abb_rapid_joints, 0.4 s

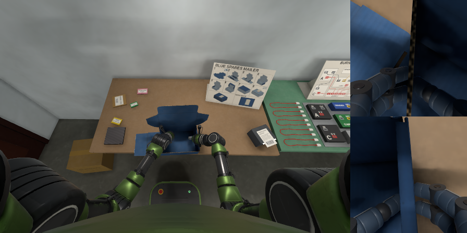R joints 0 -13 91 48 -64 60, 462 -143 850, 47 4 -88, 6 -100 -1, 8, tips 0 -13 142, 12 13 146, -12 13 146. L joints -28 -9 89 4 -39 137, 458 76 841, 30 27 -92, 51 -85 -8, 0, tips 0 10 145, 12 -5 147, -12 -4 143. Torso joints 781. Base. Head 0 60. Camera 95 -2 1771, 50 0 -87, 0 -100 0
T_ROB_R: MoveAbsJ [0.0,-12.6,91.4,48.4,-63.6,60.0], vmax, fine, tool0;
T_ROB_R: g_MoveTo 8.5;
T_ROB_R: Set_thumb [0.0,-12.8,142.0];
T_ROB_R: Set_index [11.5,12.7,145.9];
T_ROB_R: Set_middle [-11.5,12.7,145.6];
T_ROB_L: MoveAbsJ [-27.5,-8.8,88.8,4.3,-39.2,136.8], vmax, fine, tool0;
T_ROB_L: g_MoveTo 0.0;
T_ROB_L: Set_thumb [0.0,10.2,145.1];
T_ROB_L: Set_index [11.5,-5.3,147.1];
T_ROB_L: Set_middle [-11.5,-4.0,143.5];
Set_torso [781.4];
Set_base [0.0,0.0,0.0];
Set_head [-0.1,60.1];

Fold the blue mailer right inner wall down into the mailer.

T_ROB_R: MoveAbsJ [4.3,-11.6,89.6,54.0,-69.0,54.4], vmax, fine, tool0;
T_ROB_R: g_MoveTo 0.0;
T_ROB_R: Set_thumb [0.0,1.5,136.4];
T_ROB_R: Set_index [11.5,-4.8,139.2];
T_ROB_R: Set_middle [-11.5,-5.1,139.2];
T_ROB_L: MoveAbsJ [-27.3,-8.6,87.0,4.4,-38.0,136.6], vmax, fine, tool0;
T_ROB_L: g_MoveTo 0.6;
T_ROB_L: Set_thumb [0.0,-0.4,141.1];
T_ROB_L: Set_index [11.5,3.4,143.4];
T_ROB_L: Set_middle [-11.5,1.1,143.2];
